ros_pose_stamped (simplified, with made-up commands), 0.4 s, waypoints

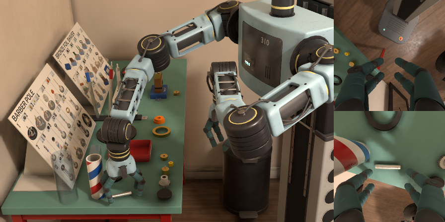R 533 -64 32, -1 -5 -100, -100 10 0, 69, tips 18 -43 131, 19 43 131, -19 42 131, -19 -43 131. L 234 1 158, 0 0 -100, -44 90 0, 22, tips 19 19 131, 19 -20 131, -19 -19 131, -19 19 131. Base. Camera 822 1059 906, -32 -82 -47, -92 39 -5
right_pose: {position: {x: 0.5334, y: -0.0641, z: 0.0324}, orientation: {x: 0.672, y: -0.740, z: 0.014, w: 0.018}}
right_gripper: {position: 0.0693}
right_thumb: {thumb_x: 0.0184, thumb_y: -0.0426, thumb_z: 0.1308}
right_index: {index_x: 0.0186, index_y: 0.0429, index_z: 0.1310}
right_middle: {middle_x: -0.0186, middle_y: 0.0424, middle_z: 0.1311}
right_ring: {ring_x: -0.0186, ring_y: -0.0427, ring_z: 0.1312}
left_pose: {position: {x: 0.2337, y: 0.0007, z: 0.1578}, orientation: {x: 0.225, y: -0.974, z: 0.001, w: 0.000}}
left_gripper: {position: 0.0223}
left_thumb: {thumb_x: 0.0185, thumb_y: 0.0188, thumb_z: 0.1308}
left_index: {index_x: 0.0186, index_y: -0.0196, index_z: 0.1309}
left_middle: {middle_x: -0.0186, middle_y: -0.0189, middle_z: 0.1312}
left_ring: {ring_x: -0.0186, ring_y: 0.0190, ring_z: 0.1312}
base: {forward: 0.0000, left: 0.0000, turn_left: 0.000}

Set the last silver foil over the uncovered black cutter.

right_pose: {position: {x: 0.5360, y: -0.0704, z: 0.0150}, orientation: {x: 0.670, y: -0.742, z: 0.014, w: 0.018}}
right_gripper: {position: 0.0690}
right_thumb: {thumb_x: 0.0183, thumb_y: -0.0432, thumb_z: 0.1309}
right_index: {index_x: 0.0186, index_y: 0.0434, index_z: 0.1311}
right_middle: {middle_x: -0.0186, middle_y: 0.0427, middle_z: 0.1311}
right_ring: {ring_x: -0.0186, ring_y: -0.0430, ring_z: 0.1311}
left_pose: {position: {x: 0.2339, y: 0.0006, z: 0.1578}, orientation: {x: 0.225, y: -0.974, z: 0.001, w: 0.000}}
left_gripper: {position: 0.0225}
left_thumb: {thumb_x: 0.0186, thumb_y: 0.0197, thumb_z: 0.1309}
left_index: {index_x: 0.0186, index_y: -0.0199, index_z: 0.1308}
left_middle: {middle_x: -0.0186, middle_y: -0.0190, middle_z: 0.1314}
left_ring: {ring_x: -0.0186, ring_y: 0.0185, ring_z: 0.1312}
base: {forward: 0.0000, left: -0.0002, turn_left: 0.000}
